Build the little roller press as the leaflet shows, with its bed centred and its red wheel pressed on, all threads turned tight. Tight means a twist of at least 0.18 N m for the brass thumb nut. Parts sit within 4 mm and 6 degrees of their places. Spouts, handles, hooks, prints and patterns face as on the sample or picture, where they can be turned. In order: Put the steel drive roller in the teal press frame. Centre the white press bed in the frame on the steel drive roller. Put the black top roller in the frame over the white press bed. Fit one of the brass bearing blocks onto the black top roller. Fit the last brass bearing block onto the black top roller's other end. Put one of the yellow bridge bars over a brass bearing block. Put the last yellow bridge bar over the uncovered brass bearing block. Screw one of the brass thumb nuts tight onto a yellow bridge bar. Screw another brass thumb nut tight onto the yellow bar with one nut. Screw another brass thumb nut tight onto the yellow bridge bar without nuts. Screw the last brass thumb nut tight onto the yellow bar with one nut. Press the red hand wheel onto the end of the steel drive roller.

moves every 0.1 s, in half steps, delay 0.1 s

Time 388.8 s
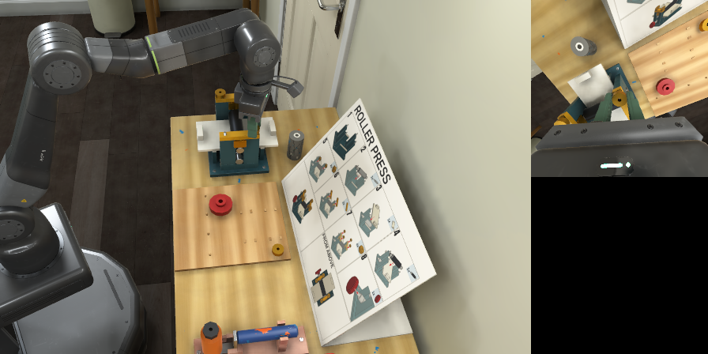C551 R499703447500600500457500410025e409642429

R498498499500612500500
R498498499500614500500
R498498499500614500500
R498498499500612500500
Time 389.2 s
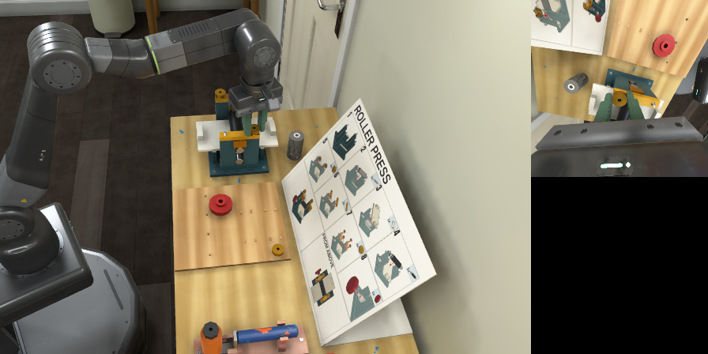C551 R499703447500600500404500472025e409642429

R498498499500612500500
R498498499500600500500
R498498499500580500500
R498498499500552500500
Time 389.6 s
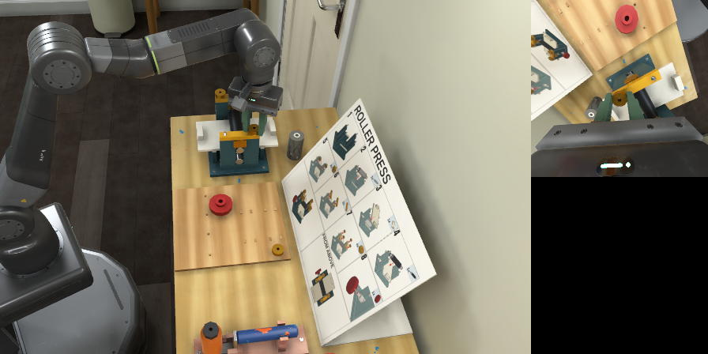C551 R499703447500600500407500537025e409642429

R498498499500524500500
hold
hold
R498498499500498500510
R498498499500498500506
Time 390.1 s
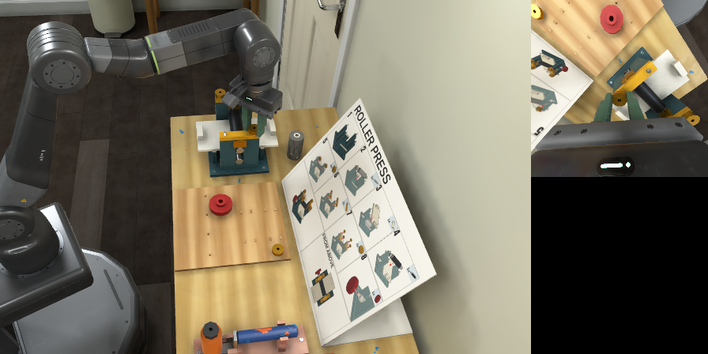C551 R499703447500600500415500552025e408642429

hold
hold
hold
hold
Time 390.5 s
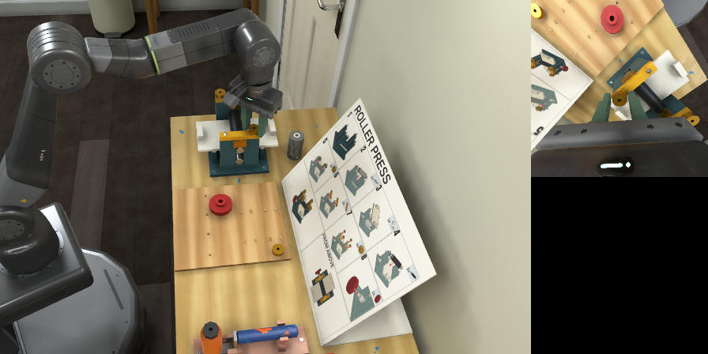C551 R499703447500600500414500551031e408642429

R497498501500494500500
R497498501500466500500
R498498499500432500500
R498498499500406500500
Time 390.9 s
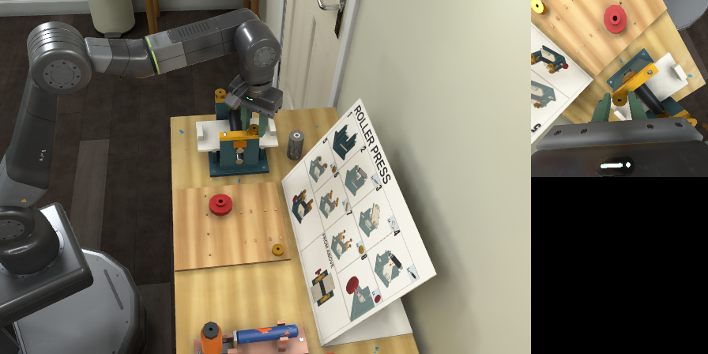C551 R499703447500600500409500542031e409642429

R498500499500394500500
R500500500500390500500
R500498500500388500500
R497498501500388500500
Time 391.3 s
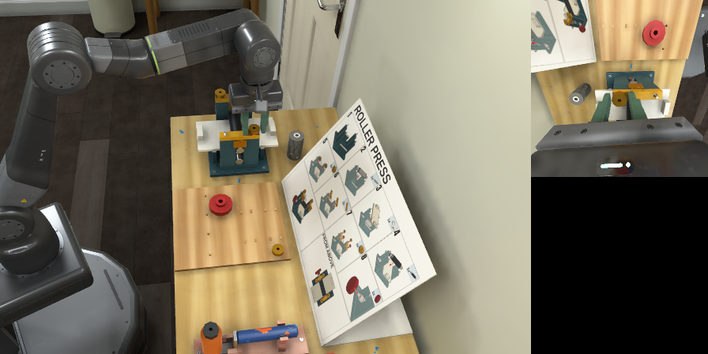C551 R500703447500600500409500460031e409642429

R497498501500388500500
R497498501500388500500
R500498500500386500500
R498498499500386500500
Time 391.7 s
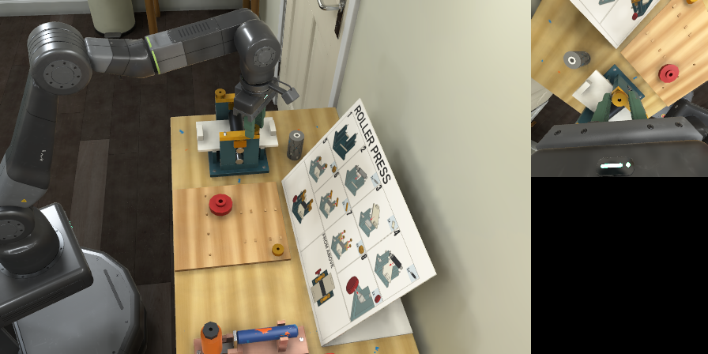C551 R499703447500600500459500409031e409642429

R497498501500388500500
R497498501500388500500
R497498501500388500500
R498500499500388500500
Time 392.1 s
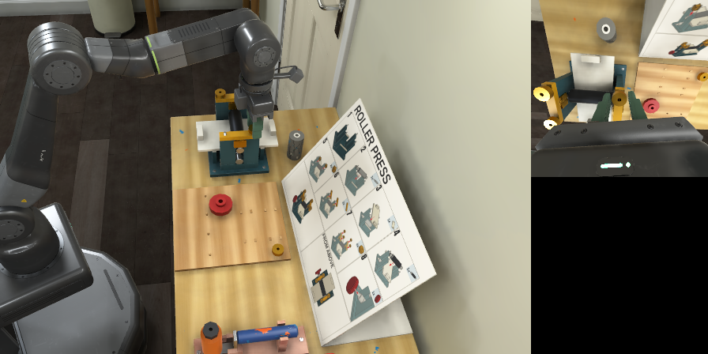C551 R499703447500600500550500413031e409642429

R497500501500388500500
R497498501500388500500
R497498501500388500500
R498498499500388500500
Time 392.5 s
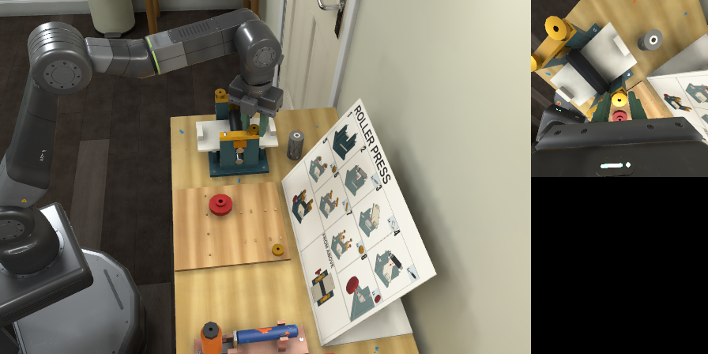C551 R499703448500600500598500478031e409642429

R498498499500388500500
R498498499500388500500
R496498500500388500500
R496498500500388500500
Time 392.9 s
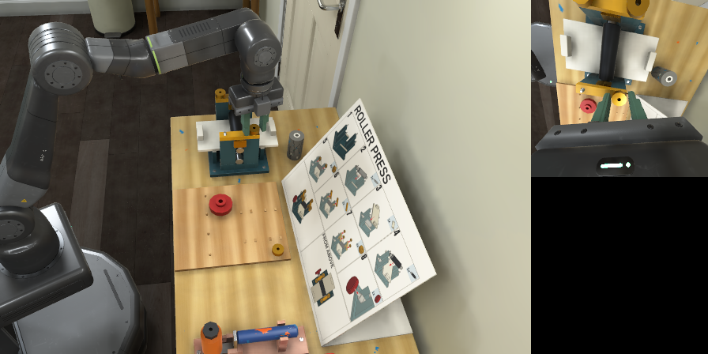C551 R499703447500600500587500549031e409643429

R498498499501388498500
R498500499501398498500
R498498499500414500500
R498498499500450500500
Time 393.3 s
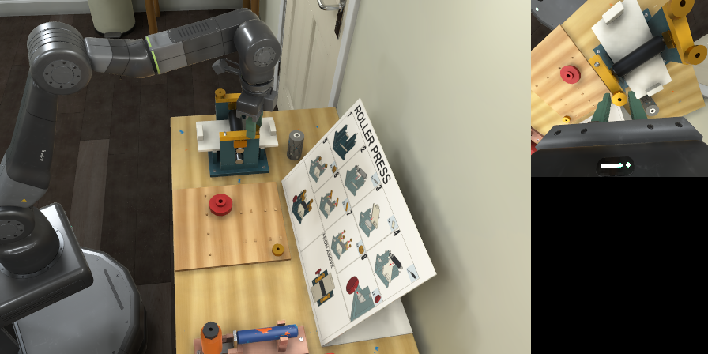C551 R499703447500600500525500597031e408642429

R498500499500482500500
hold
R497498501
hold
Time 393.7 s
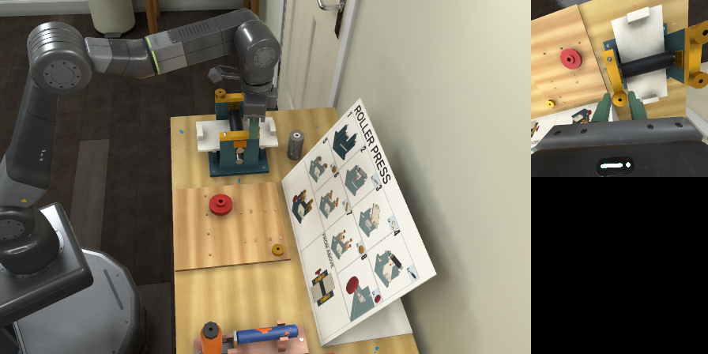C551 R499703447500600500503500600031e409642429

hold
R498498499500500500469
hold
hold
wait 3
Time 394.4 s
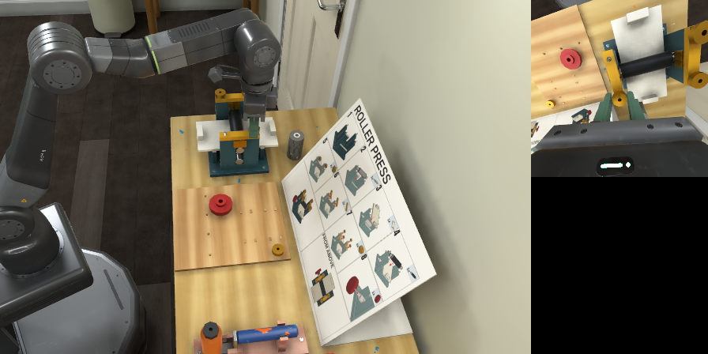C551 R499703447500600500503500600025e409642429

R498498499500512500500
R498498499500536500500
R498498499500564500500
R498498499500590500500
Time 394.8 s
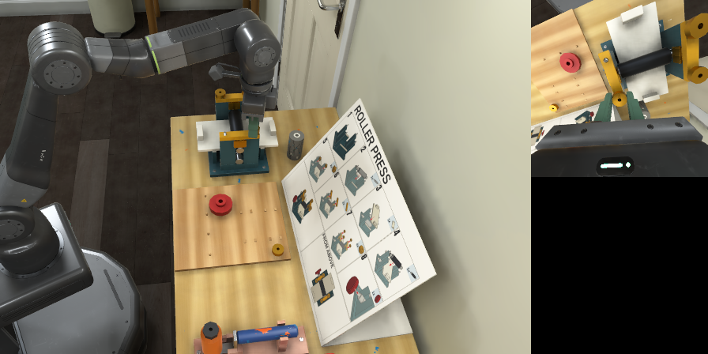C551 R499703447500600500521500598025e409642429

R498498499500606500500
R498498499500612500500
R498498499500612500500
R498498499500612500500
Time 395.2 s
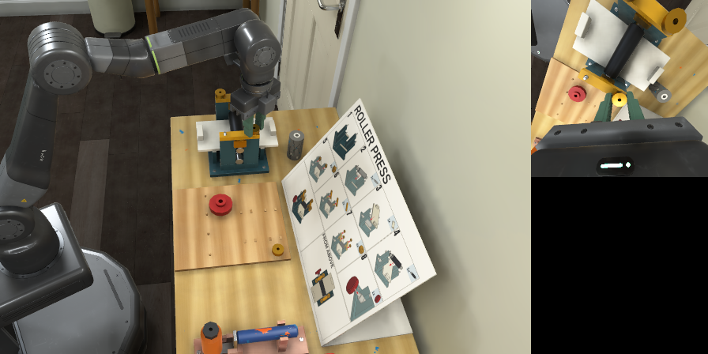C551 R499703448500600500584500555025e409642429

R498498499498612499500
R498498499498612499500
R498498499500612500500
R498498499500612500500
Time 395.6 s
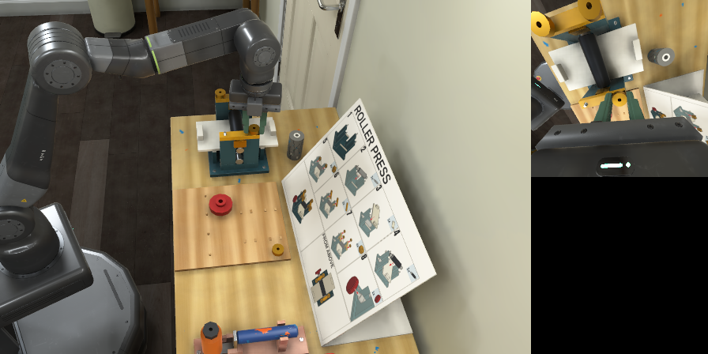C551 R499703448500600500597500475025e409642429

R498498499500612500500
R498498499500612500500
R498498499500614500500
R498498499500614500500
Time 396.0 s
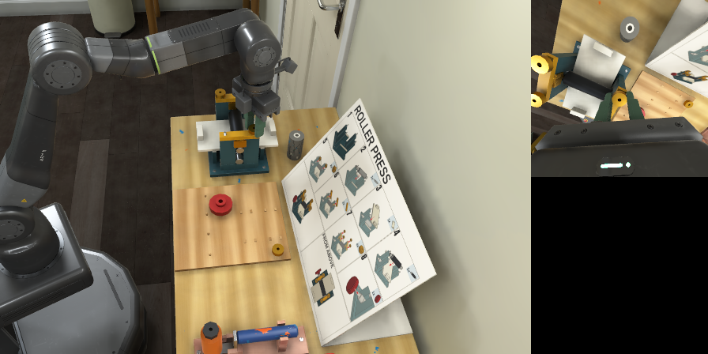C551 R499703447500600500556500417025e409642429

R498498499500612500500
R498498499500612500500
R498498499500612500500
R498498499500614500500
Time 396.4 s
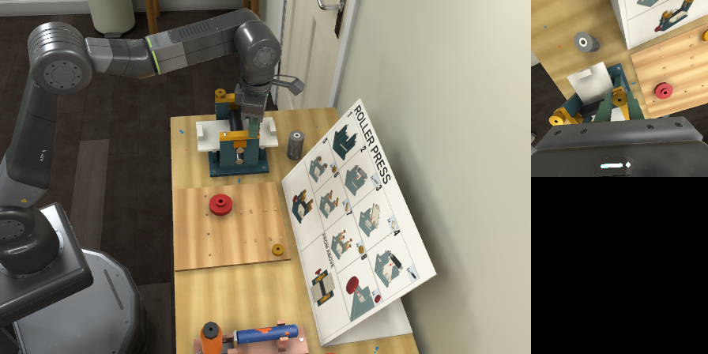C551 R499703447500600500467500406025e409642429

R498498499500616500500
R498498499500616500500
R498498499500614500500
R497498501500614500500
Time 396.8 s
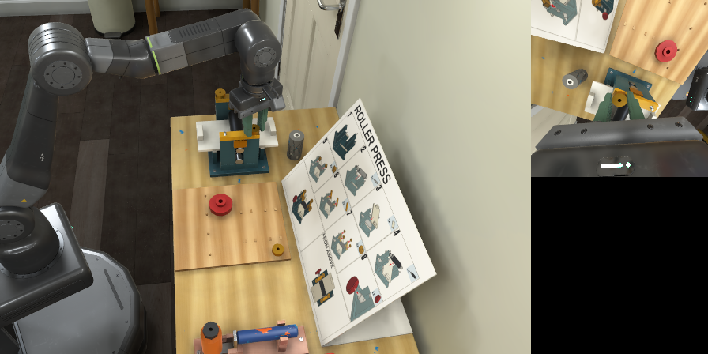C551 R499703447500600500412500452026e409642429

R497498501500604500500
R497498501498580499500
R498498499498554499500
hold
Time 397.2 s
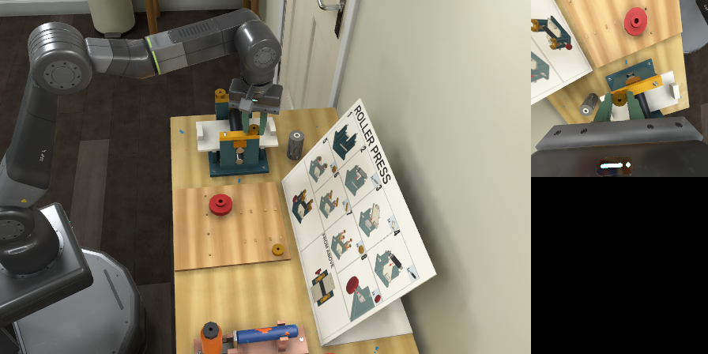C551 R499703447500600500402500521026e409642429

R498498499500508500500
hold
hold
R498498499500524500500
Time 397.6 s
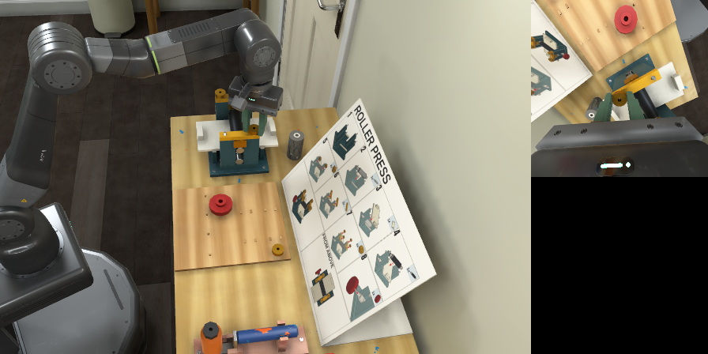C551 R499703447500600500405500531026e409642429

R498498499500544500500
R498498499501534498500
R500498500501514498500
hold
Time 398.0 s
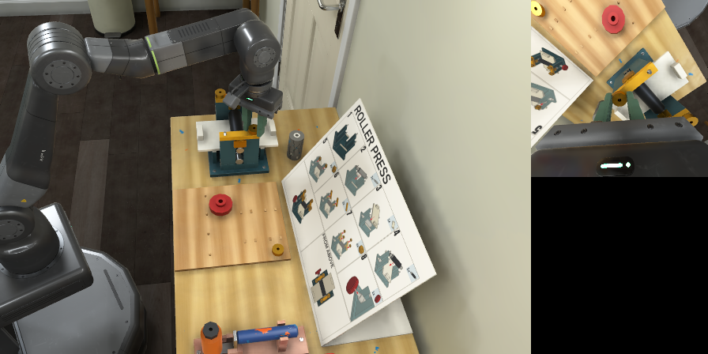C551 R499703447500600500413500550025e409642429

hold
R498498499500500500512
hold
hold
hold
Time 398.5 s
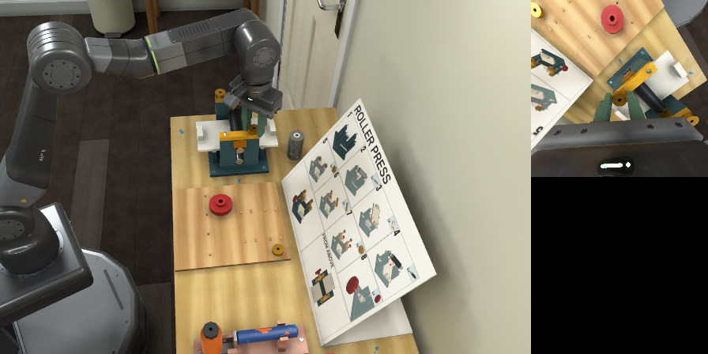C551 R499703447500600500414500551036e408642429

hold
hold
R499482497
R501466487500496500500
R508466465500468500500
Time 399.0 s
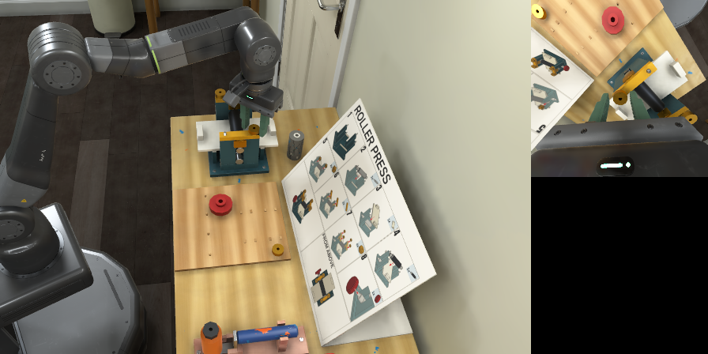C551 R499701447500600500414500551037e409642429

R511474444500438500500
R515482434500422500500
R515486434500416500500
R514490438500416500500
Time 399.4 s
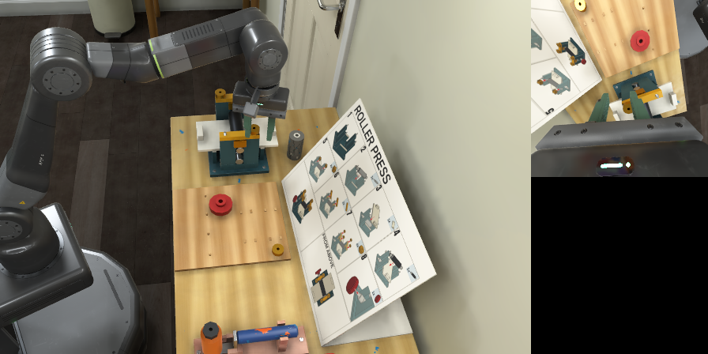C551 R503695433500600500400500499037e411643424

R511490444500416500500
R511492448500414500500
R510494452500414500500
R509496454500414500500
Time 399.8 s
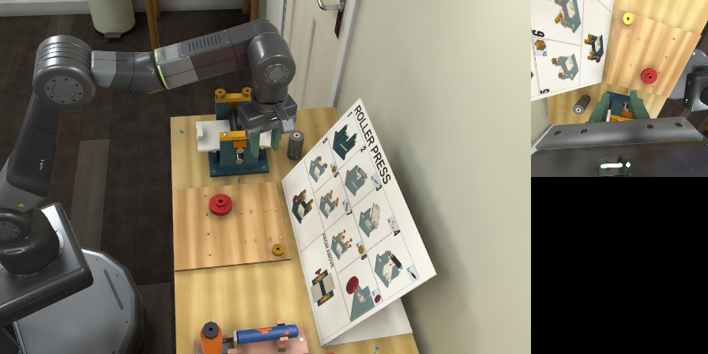C551 R506694423500600500415500447037e413643420

R508498456500414500500
R508502456500416500500
R507508458500416500500
R508516460499414497500
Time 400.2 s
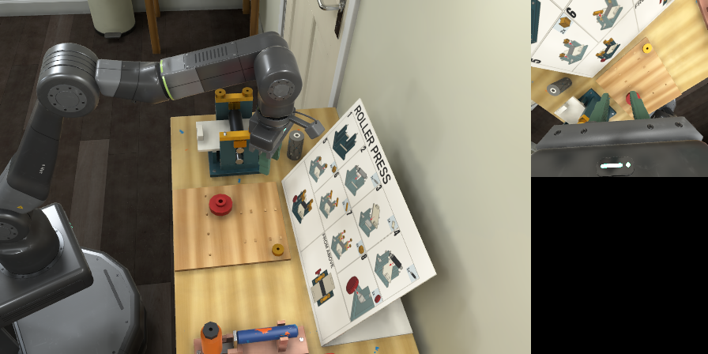C551 R508694413499600500463500407037e416645417

R507520462499414497500
R506522464500416500500
R506526464500416500500
R508530460500414500500
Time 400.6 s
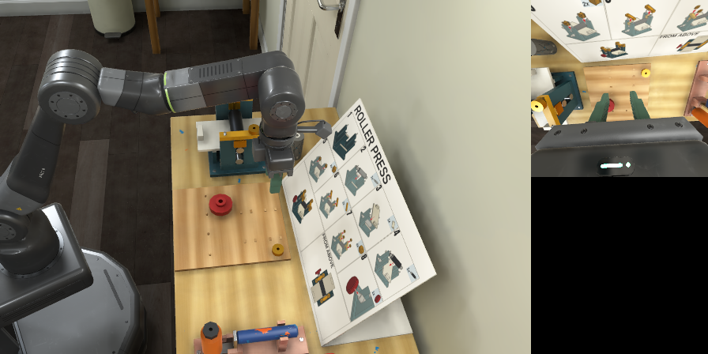C551 R510700404500600500533500405037e418646413

R508532460500414500500
R510536457498416499500
R509540454498416499500
R508544453500418500500
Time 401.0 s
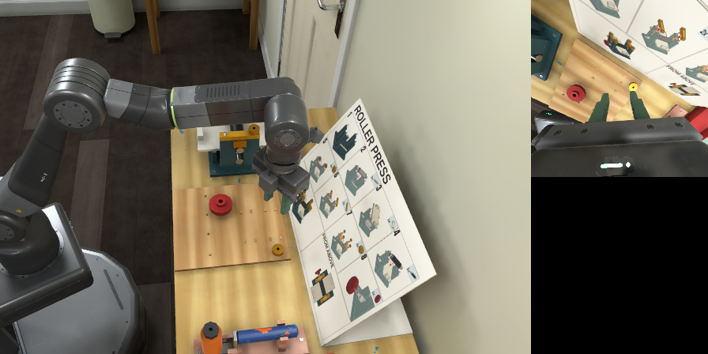C551 R513708394500600500582500443037e421648409

R508548456500426500500
R506548464501448498500
R504544474500470500500
R502534485498488499500
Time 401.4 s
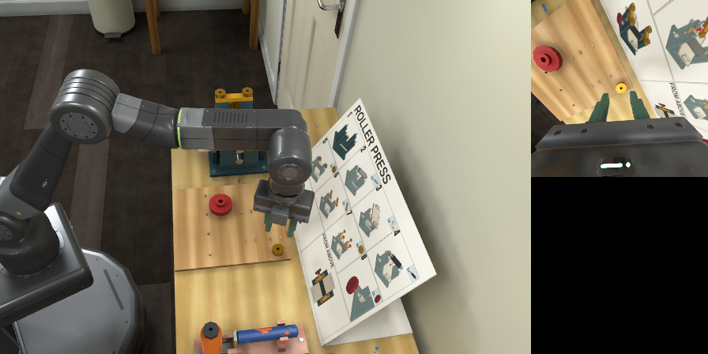C551 R515719386499600500598501480037e425651406

R500522493
R497510498
R497502501500500500500
hold
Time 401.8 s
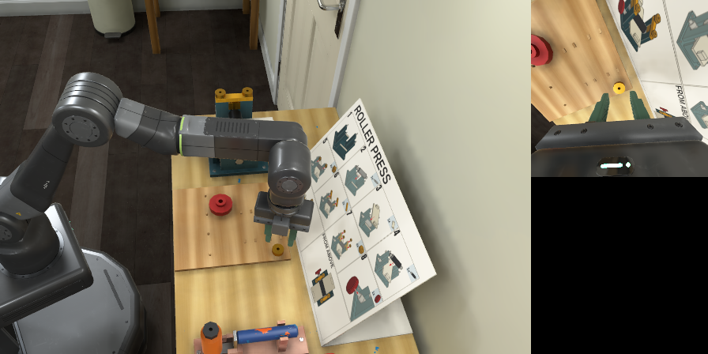C551 R515722385500600500598500481037e425651405

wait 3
R499496502
R498496503
hold
R497498501
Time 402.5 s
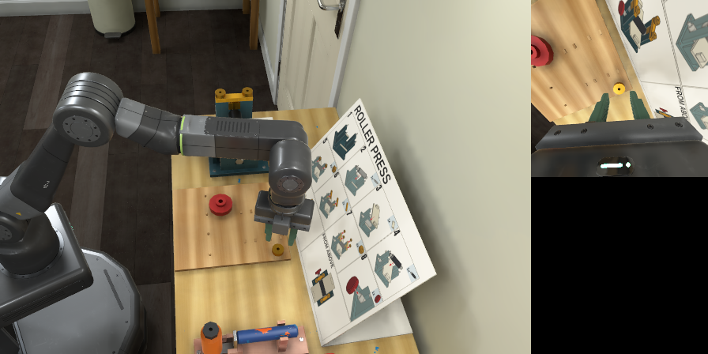C551 R515722386500600500598500481037e425651406

hold
R497500501
R497510501
R497520501
R497530498
R496534500
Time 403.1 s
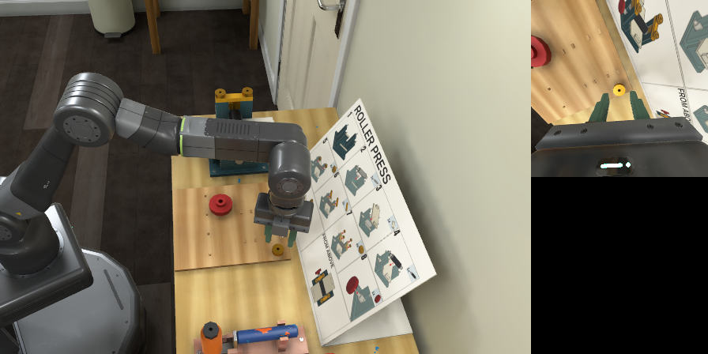C551 R515724386500600500598500481037e426651406

R497534501
R497530501
R497522501
R497512501
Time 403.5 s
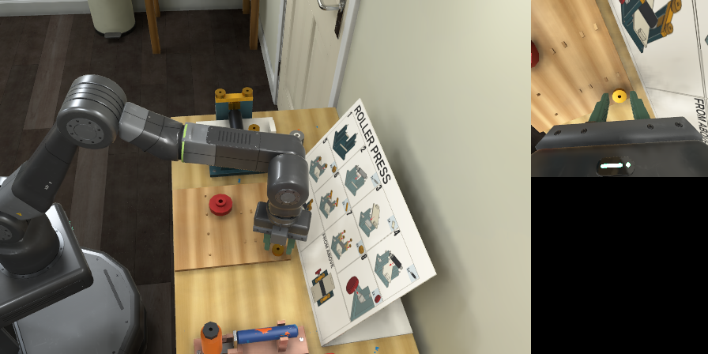C551 R515732385499600500598501481037e427652405

R497504501
hold
hold
R497498501500500500463
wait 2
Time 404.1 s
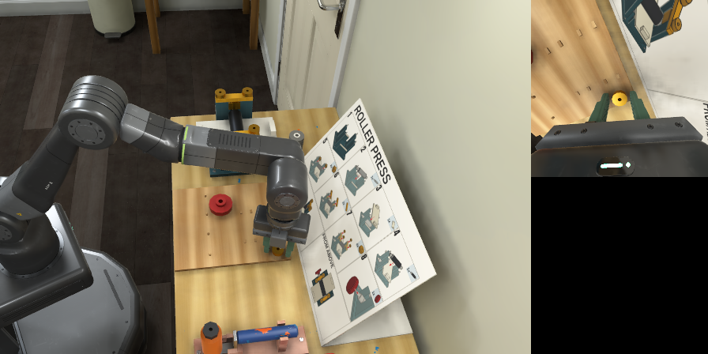C551 R515734385499600500598501481037e427653405

hold
hold
hold
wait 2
R499480502
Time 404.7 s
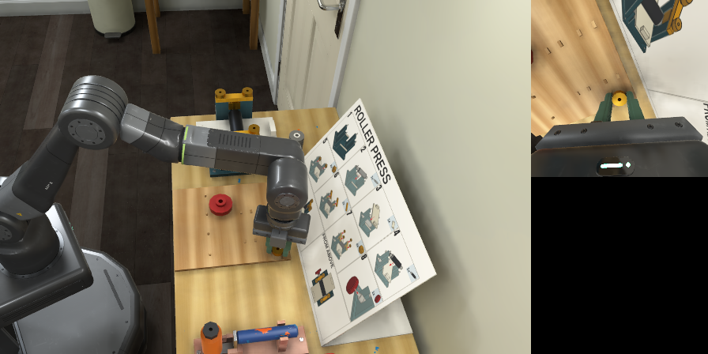C551 R515734385499600500598501481025e427653405

R498460503501498498500
R490446517501490498500
R478442536500476500500
R465444561500456500500
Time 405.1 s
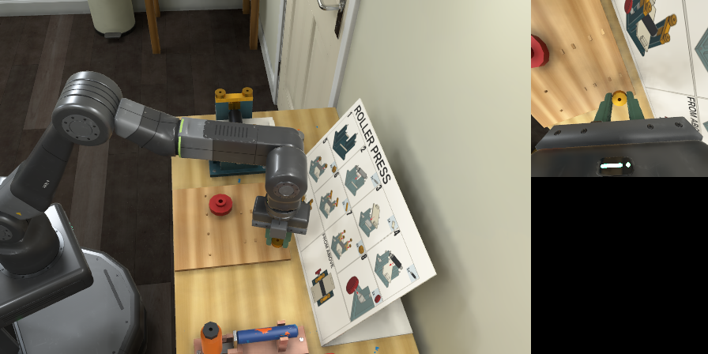C551 R513724389500600500599500490025e423649407

R455448578500436500500
R453452584500424500500
R455456580500418500500
R457460574500414500500
